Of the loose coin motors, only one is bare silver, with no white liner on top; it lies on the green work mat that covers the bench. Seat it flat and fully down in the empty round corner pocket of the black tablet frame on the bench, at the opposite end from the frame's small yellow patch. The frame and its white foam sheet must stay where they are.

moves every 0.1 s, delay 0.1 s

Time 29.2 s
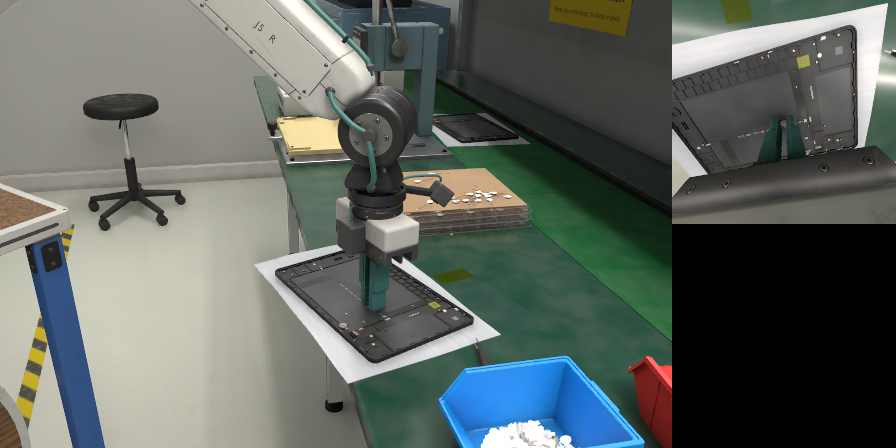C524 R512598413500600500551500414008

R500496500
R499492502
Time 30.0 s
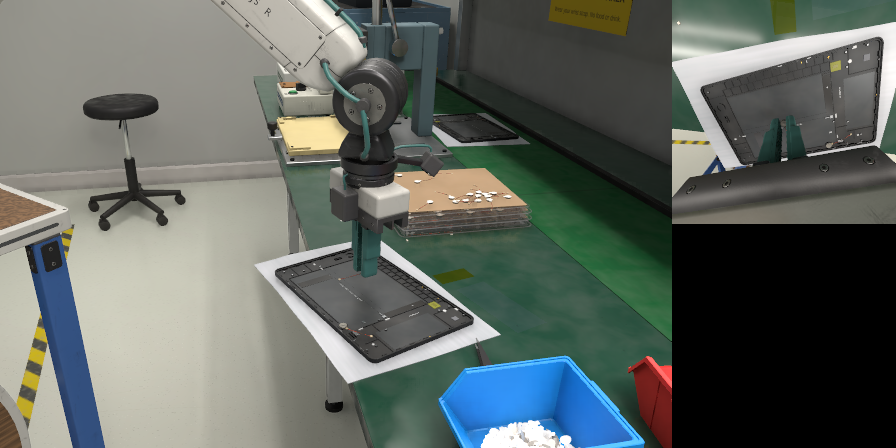C524 R509592427499600502552503415008

R492501541502500502500
R494503533502500501500
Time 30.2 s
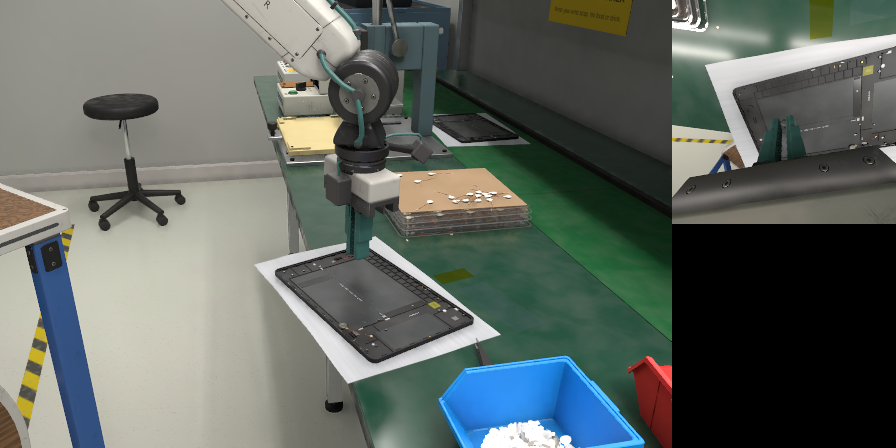C524 R507591437497600503552504415008

R496505522
R498506514
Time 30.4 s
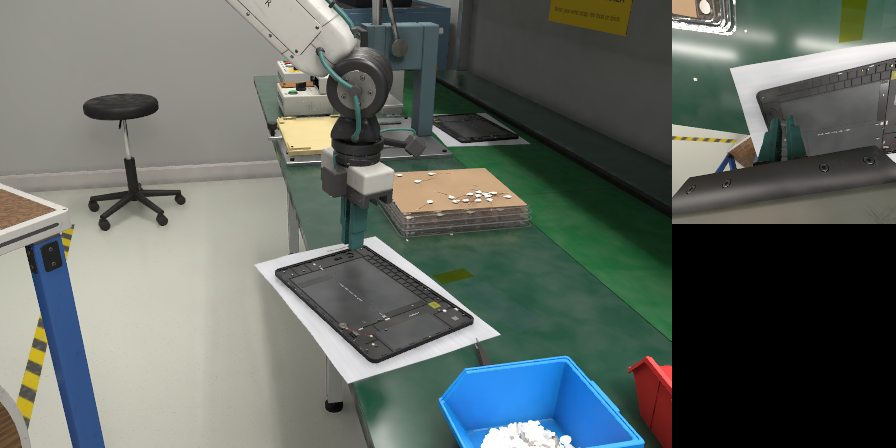C524 R506592445497600505552506415008

R499503506501500500500
hold
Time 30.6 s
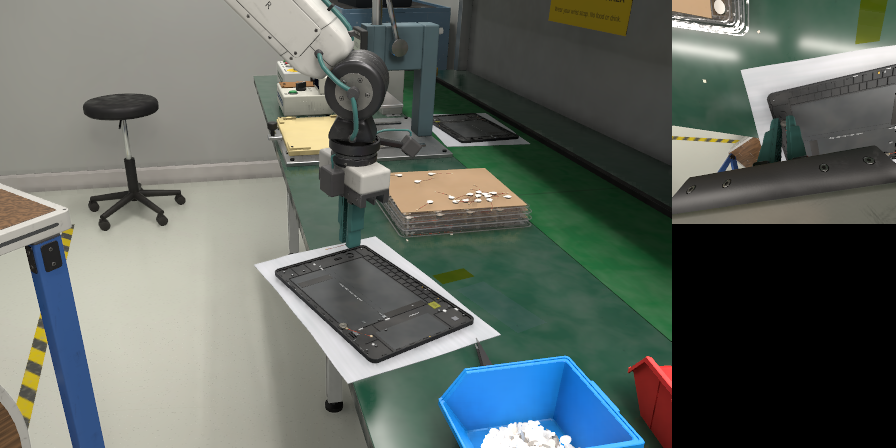C524 R505593448497600505553506415008

R500500500
hold
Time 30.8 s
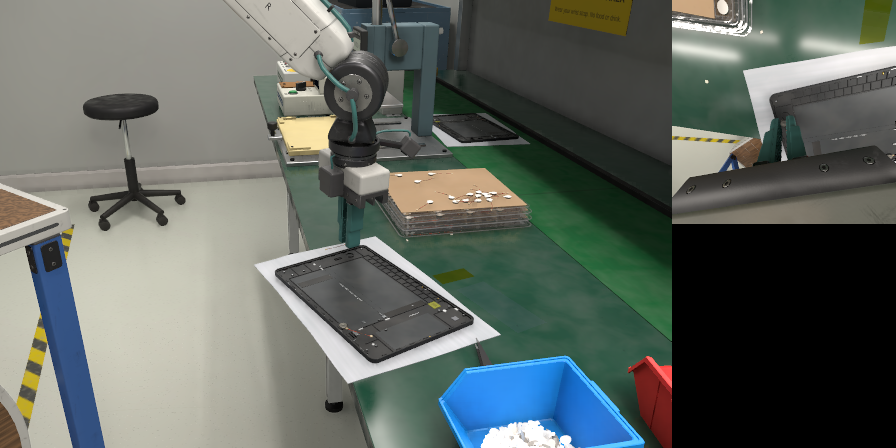C524 R505593448497600506552507415008

R500501500
R500504499
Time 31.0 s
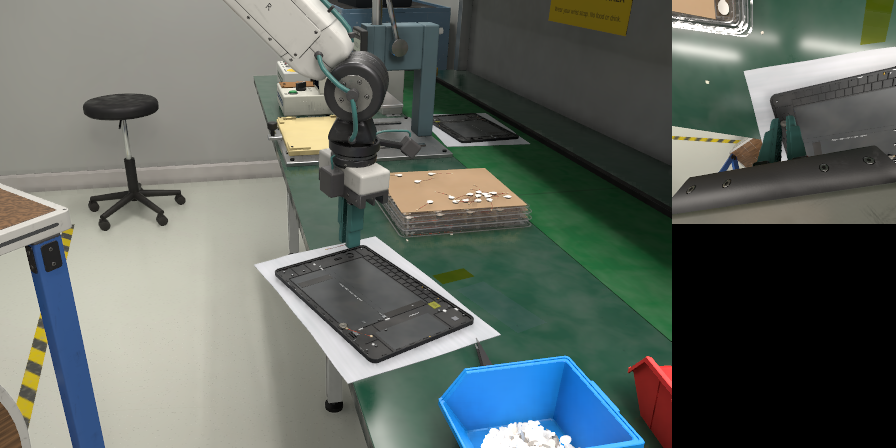C524 R505594449497600506552507415008

R500508499
R500509499
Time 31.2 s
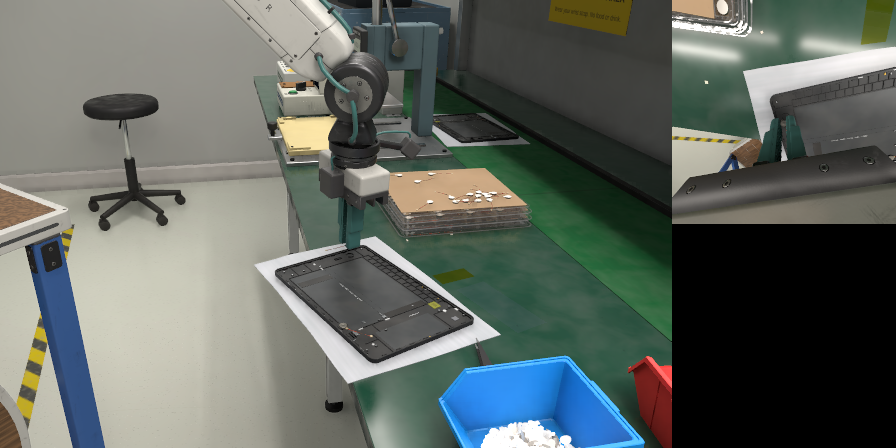C524 R505594448497600506552507415008

R501506500
R501504500
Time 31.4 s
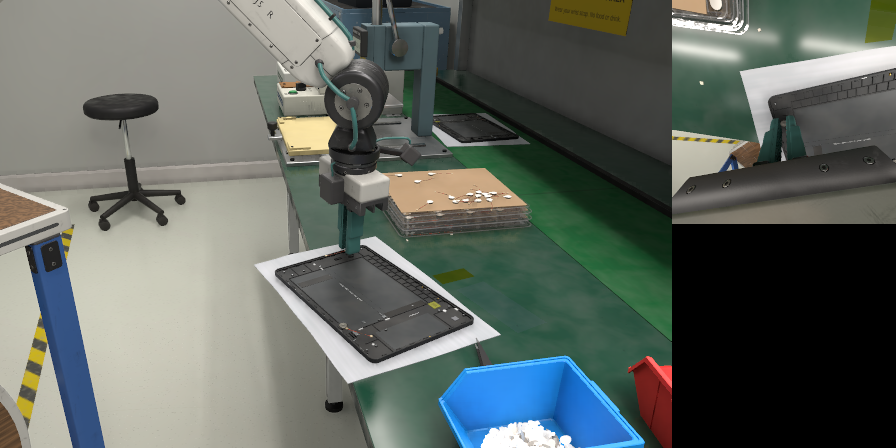C524 R505597448496600506552507415008

R500503500
R500503500
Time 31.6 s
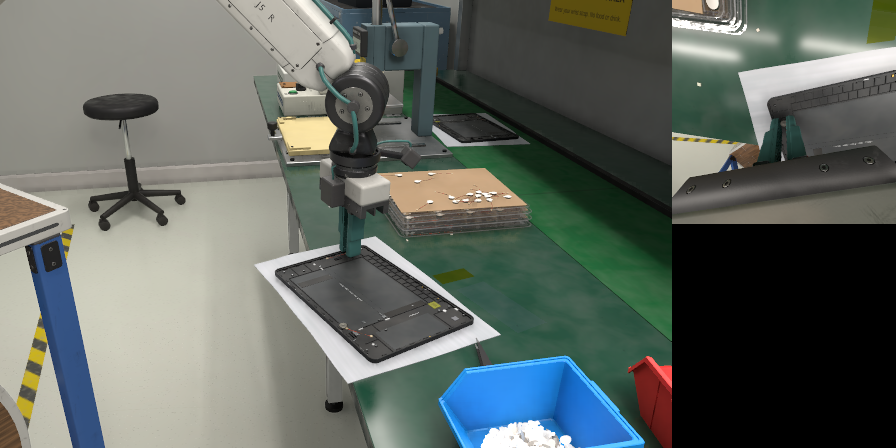C524 R505597448496600506552507415008

hold
hold
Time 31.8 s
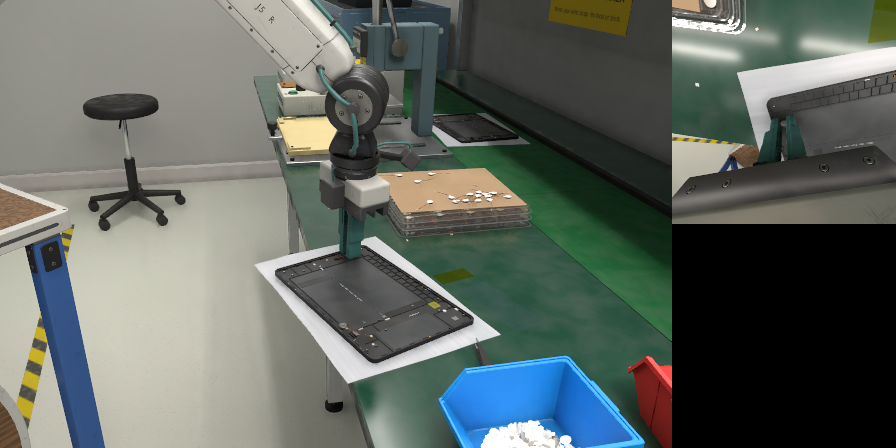C524 R505598448497600506552507415008

R499501500500499500506
hold
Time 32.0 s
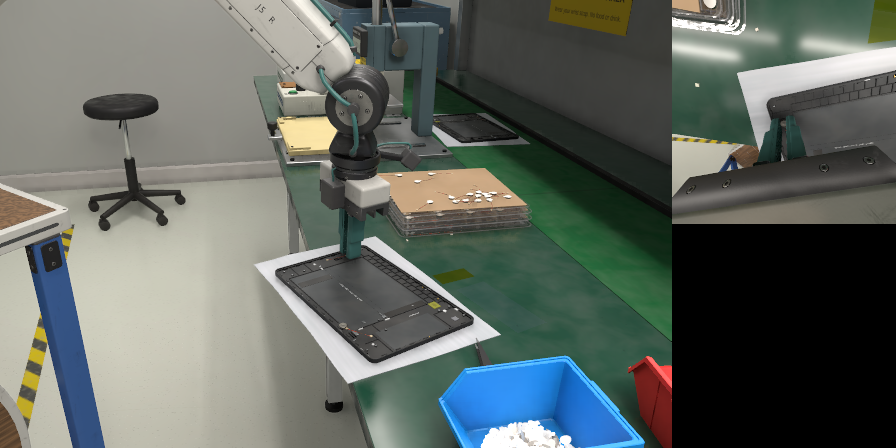C524 R505598448497600506553507415008

hold
hold
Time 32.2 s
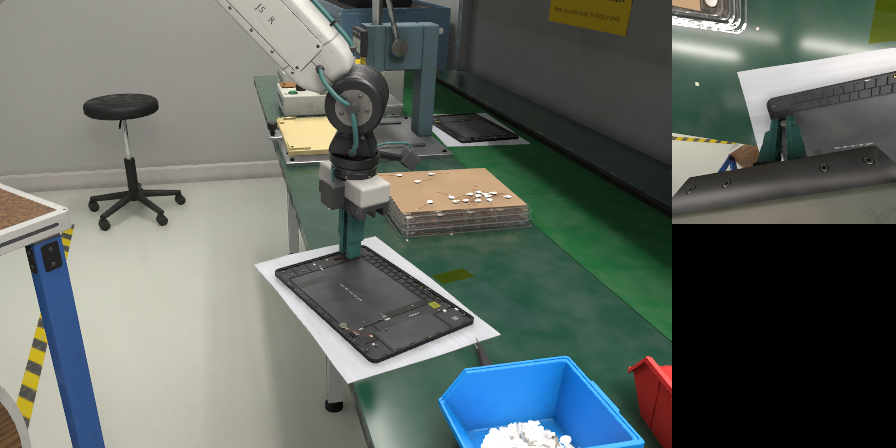C524 R505598448497600506553507416008

hold
R500501500
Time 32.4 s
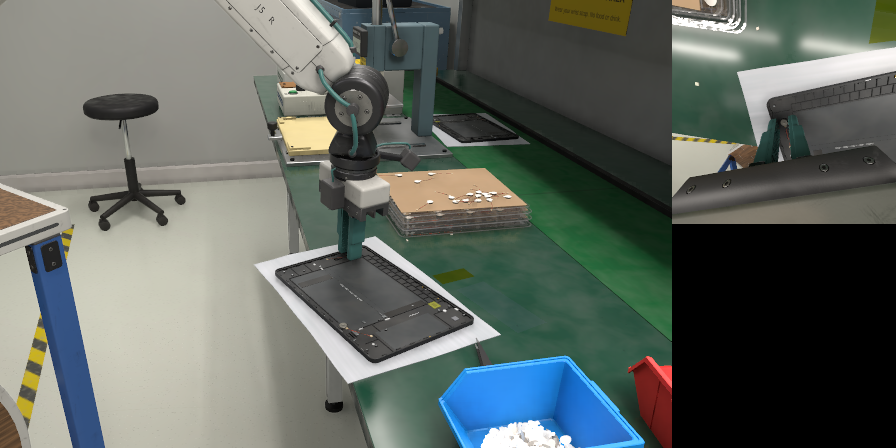C524 R505598448497600506553507416014

hold
R500498500499500499500
R500495499497500498500
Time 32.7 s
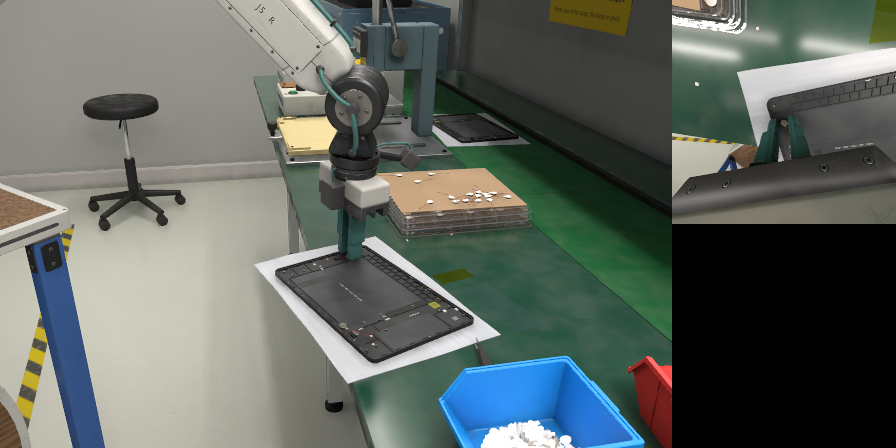C524 R505598448497600506553507416014

R502495496496500498500
R504498493496500498500
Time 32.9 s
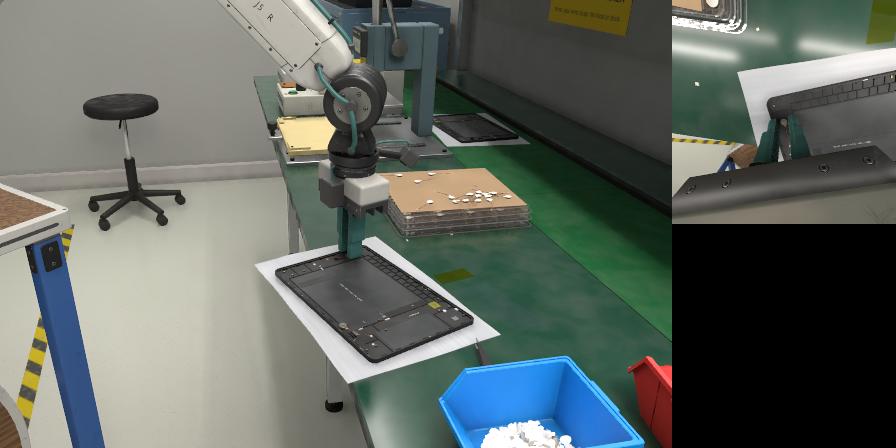C524 R505597448498600504553504415014

R504501493
R502503496
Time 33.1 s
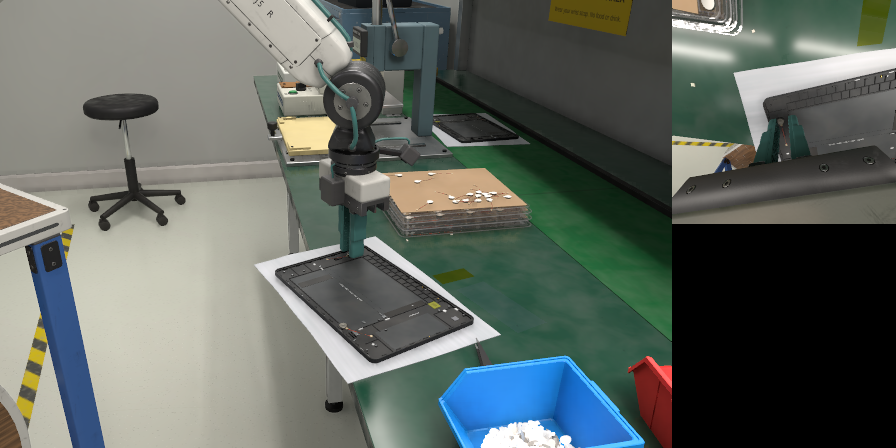C524 R506597447500600501553501415014

R500504498
R500504499
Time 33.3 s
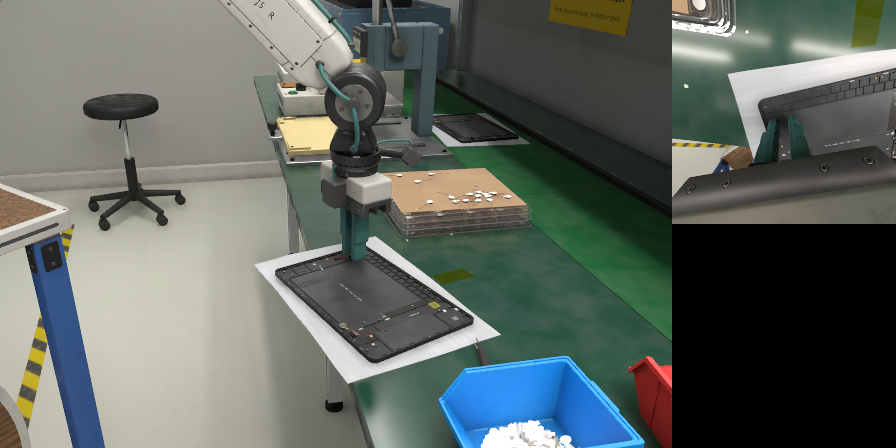C524 R507597446500600500553500415014

R500503500
R500503500
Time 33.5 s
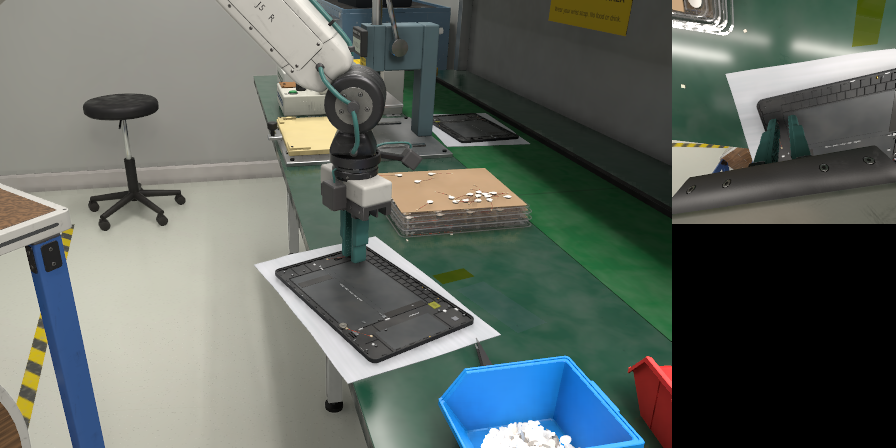C524 R507598445500600500553500415014

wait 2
R499500500
R499495500
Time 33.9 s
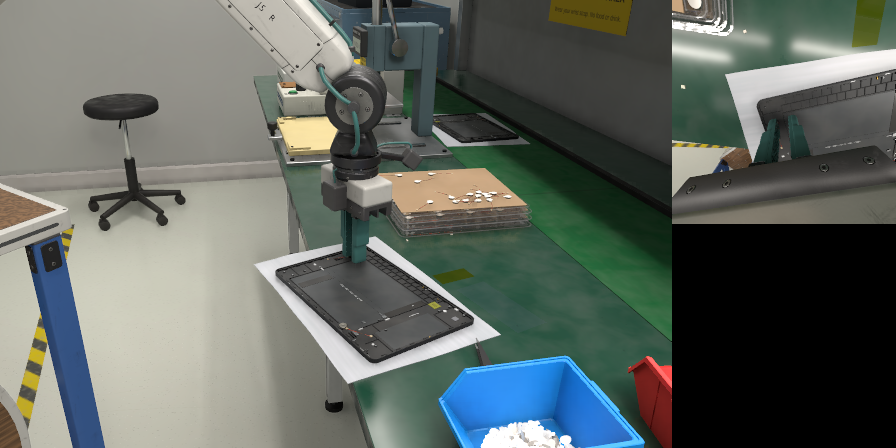C524 R507598445500600500553500415014

R500486500
R500479501
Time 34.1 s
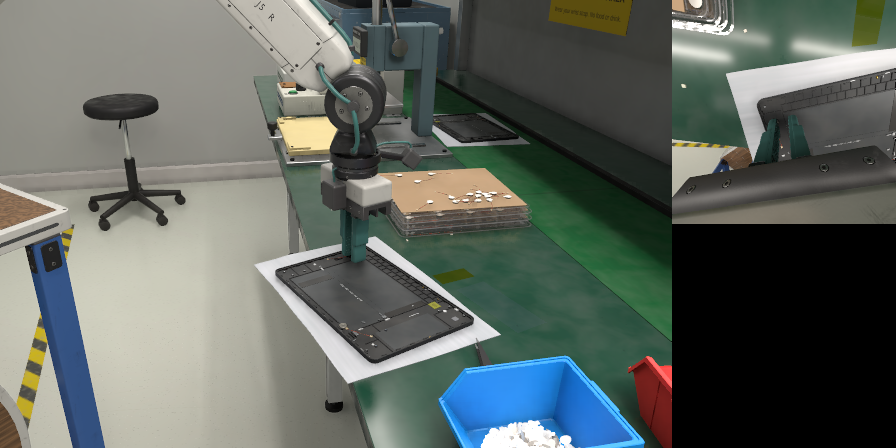C524 R507597445500600500553500415014

R500479500
R500484500
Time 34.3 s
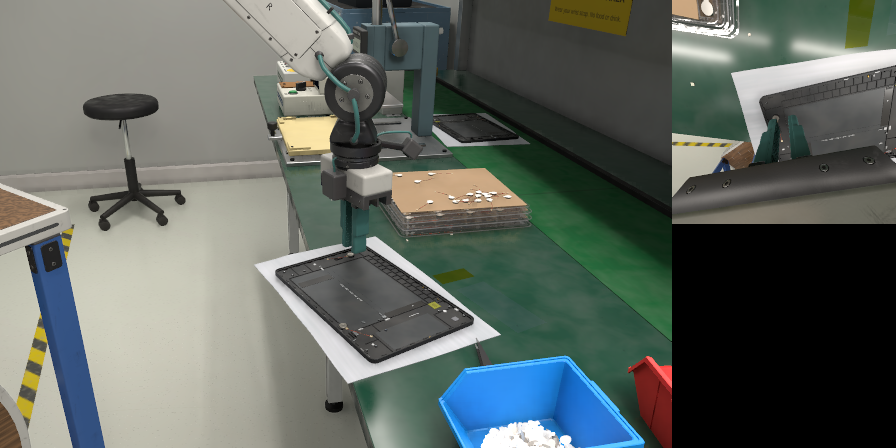C524 R507593445500600500553500415014

R500491500
hold
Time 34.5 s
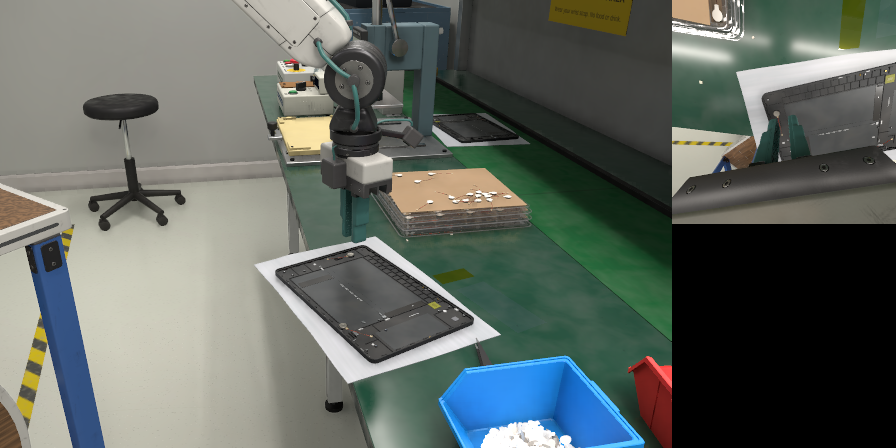C524 R507589445500600500553500415014

R500500500
hold
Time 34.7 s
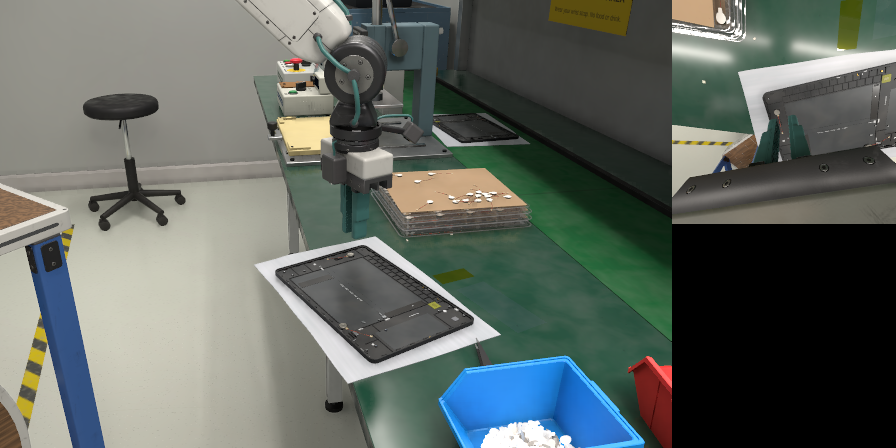C524 R507588445500600500553500415014

R500498500500500500540
R500488500500500500540
R500476500500500500540
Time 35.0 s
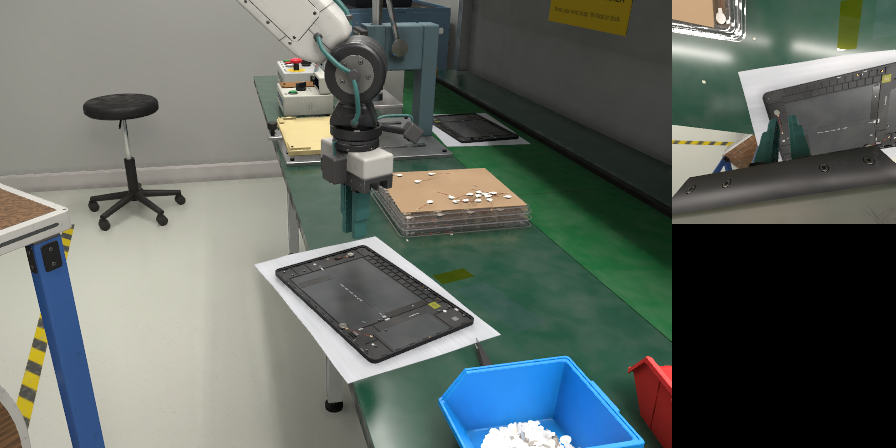C524 R507588445500600500553500415014

R500469500500500500540
R500468500500500500540
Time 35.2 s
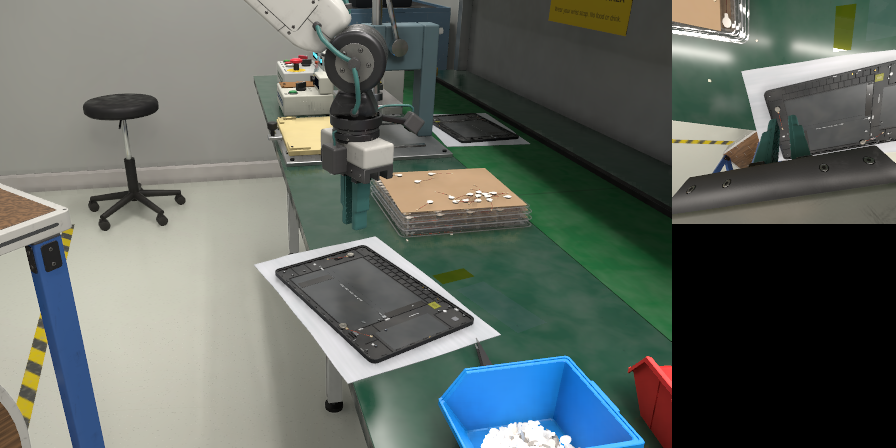C524 R507583445500600500553500415026

R500473500500500500540
R500480500500500500540
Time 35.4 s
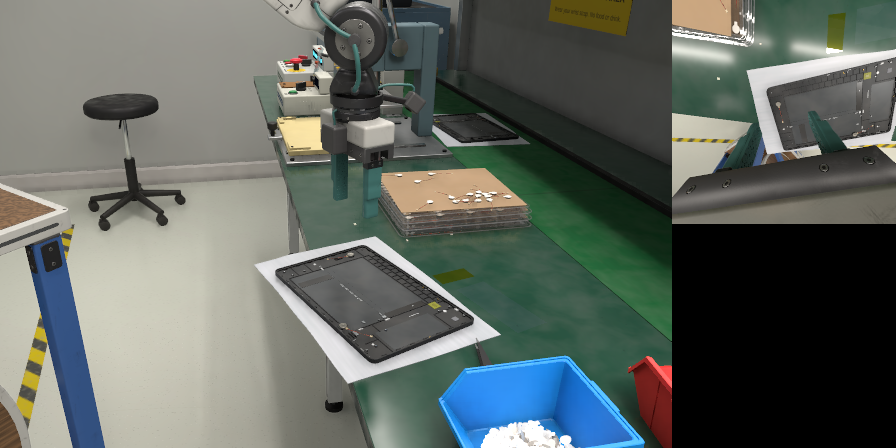C524 R507576445500600500553500415066

R500490500500500500516
hold
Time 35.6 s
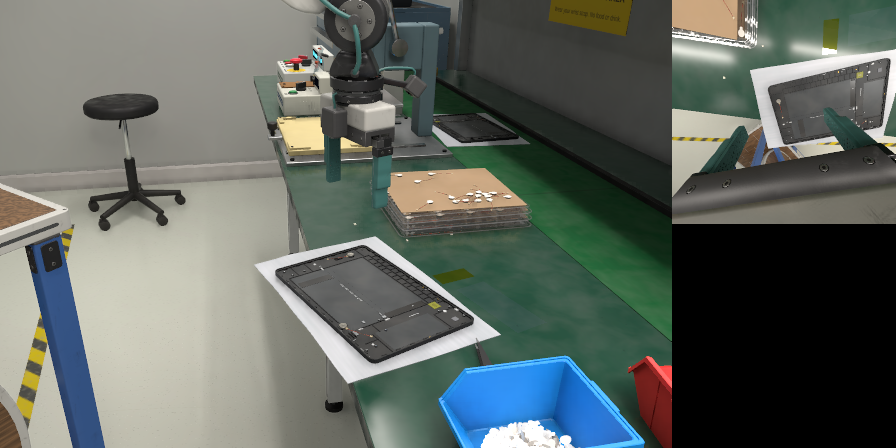C524 R507572445500600500553500415106

hold
hold
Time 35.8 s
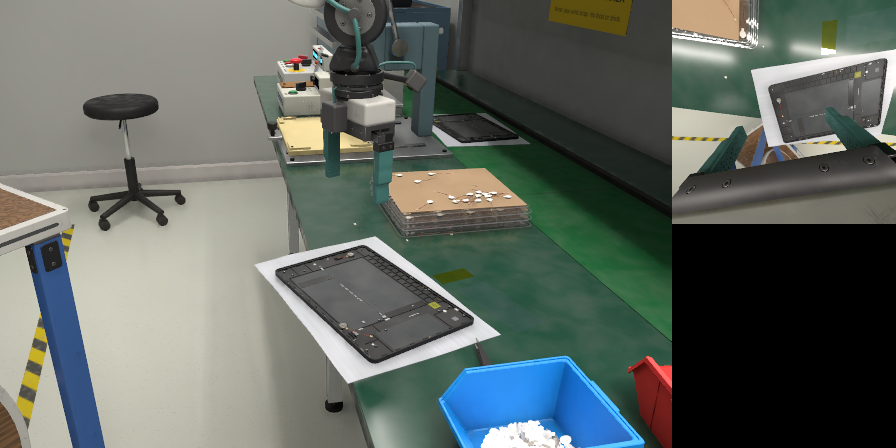C524 R507571445500600500553500415110

hold
hold
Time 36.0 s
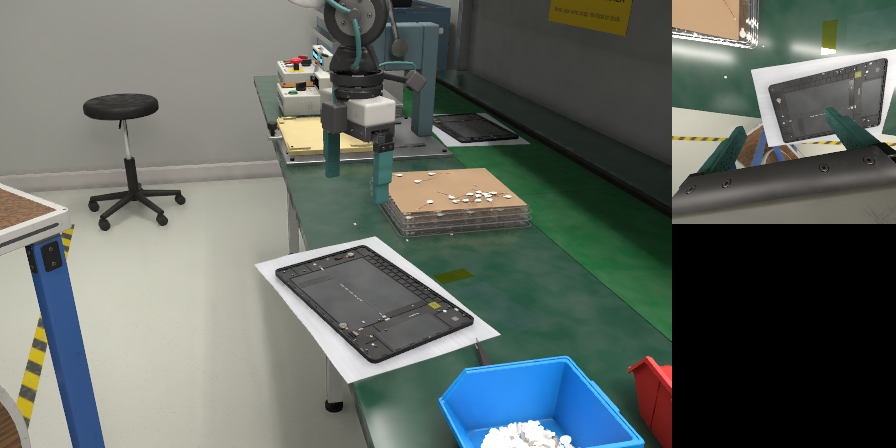C524 R507571445500600500553500415110

hold
hold
